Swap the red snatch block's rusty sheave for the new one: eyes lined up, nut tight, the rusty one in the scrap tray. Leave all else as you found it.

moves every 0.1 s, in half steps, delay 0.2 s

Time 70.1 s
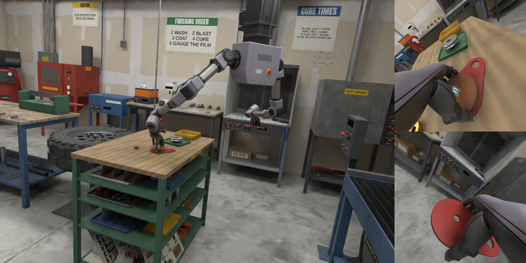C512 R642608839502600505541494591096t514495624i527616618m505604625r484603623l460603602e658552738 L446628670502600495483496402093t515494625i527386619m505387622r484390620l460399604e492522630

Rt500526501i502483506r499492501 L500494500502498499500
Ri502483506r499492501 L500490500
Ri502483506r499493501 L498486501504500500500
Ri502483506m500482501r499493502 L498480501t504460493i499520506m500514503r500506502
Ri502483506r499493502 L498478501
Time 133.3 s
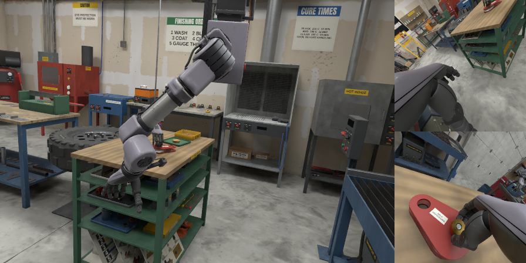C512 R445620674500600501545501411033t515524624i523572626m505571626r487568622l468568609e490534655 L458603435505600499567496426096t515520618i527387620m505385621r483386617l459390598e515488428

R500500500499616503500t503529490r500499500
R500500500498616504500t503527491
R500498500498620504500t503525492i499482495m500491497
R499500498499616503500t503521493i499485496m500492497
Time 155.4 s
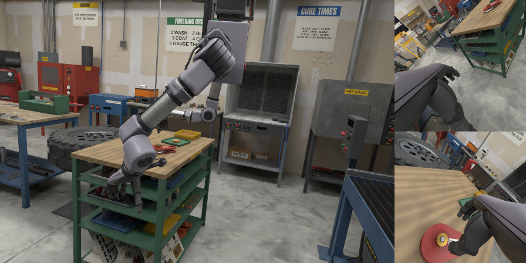C512 R446596672500600501494499600060t515509624i524584625m505585625r486584621l464585610e525554622 L458603435506600499567496426096t515520618i527387620m505385621r483386617l459390598e515488428

hold
hold
hold
hold
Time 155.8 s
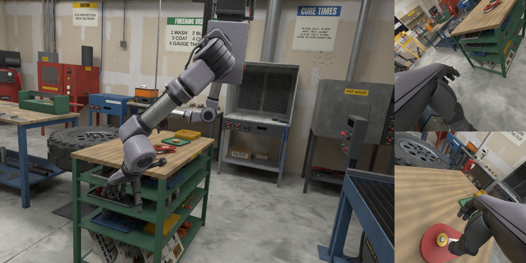C512 R445596672500600501494499600060t515509624i524584625m505585625r486584621l464585610e525554622 L458603435506600499567496426096t515520618i527387620m505385621r483386617l459390598e515488428

done
